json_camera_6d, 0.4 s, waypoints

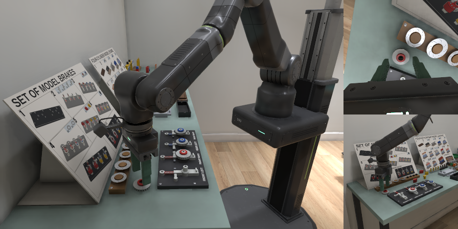R -79 151 584, 0 92 38, -52 -32 79, 54. Base. Camera 405, 0 -92 -38
{"arm": {"position": [-0.079, 0.151, 0.584], "rotation": [-0.855, 0.200, -0.479, -0.519, -0.325, 0.791], "gripper": 0.054}, "base": [0.000, 0.000, 0.000]}

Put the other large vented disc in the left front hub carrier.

{"arm": {"position": [-0.079, 0.176, 0.595], "rotation": [-0.855, 0.199, -0.480, -0.519, -0.324, 0.791], "gripper": 0.054}, "base": [0.000, 0.000, 0.000]}
